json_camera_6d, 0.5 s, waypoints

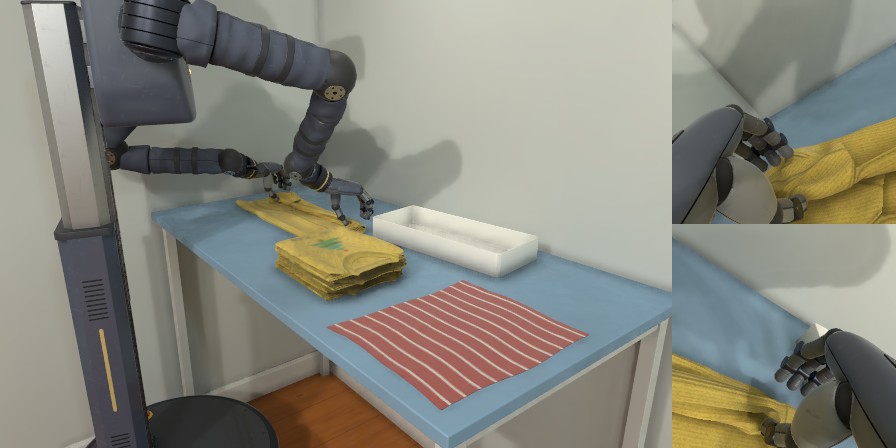R 49 -18 1393, 28 88 39, 88 -39 25, 37, tips 15 21 124, 21 73 125, 4 72 125, -13 73 122, -28 75 109. L -169 -99 1615, 30 73 62, -53 67 -52, 36, tips 15 -21 124, 21 -72 126, 4 -73 125, -12 -73 122, -28 -75 109. Base. Camera 442, -2 -95 -30
{"right": {"position": [0.049, -0.018, 1.393], "rotation": [-0.376, -0.274, 0.885, 0.884, -0.394, 0.253], "gripper": 0.037, "thumb": [0.015, 0.021, 0.124], "index": [0.021, 0.073, 0.125], "middle": [0.004, 0.072, 0.125], "ring": [-0.013, 0.073, 0.122], "little": [-0.028, 0.075, 0.109]}, "left": {"position": [-0.169, -0.099, 1.615], "rotation": [0.790, 0.169, -0.590, -0.533, 0.665, -0.523], "gripper": 0.036, "thumb": [0.015, -0.021, 0.124], "index": [0.021, -0.072, 0.126], "middle": [0.004, -0.073, 0.125], "ring": [-0.012, -0.073, 0.122], "little": [-0.028, -0.075, 0.109]}, "base": [0.000, 0.000, 0.000]}

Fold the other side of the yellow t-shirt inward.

{"right": {"position": [0.049, -0.018, 1.393], "rotation": [-0.376, -0.275, 0.885, 0.884, -0.393, 0.253], "gripper": 0.038, "thumb": [0.015, 0.020, 0.124], "index": [0.021, 0.073, 0.125], "middle": [0.004, 0.072, 0.125], "ring": [-0.013, 0.074, 0.122], "little": [-0.028, 0.076, 0.109]}, "left": {"position": [-0.169, -0.099, 1.615], "rotation": [0.790, 0.169, -0.590, -0.533, 0.666, -0.523], "gripper": 0.038, "thumb": [0.015, -0.021, 0.124], "index": [0.021, -0.073, 0.125], "middle": [0.004, -0.072, 0.125], "ring": [-0.012, -0.074, 0.122], "little": [-0.028, -0.075, 0.109]}, "base": [0.000, 0.000, 0.000]}
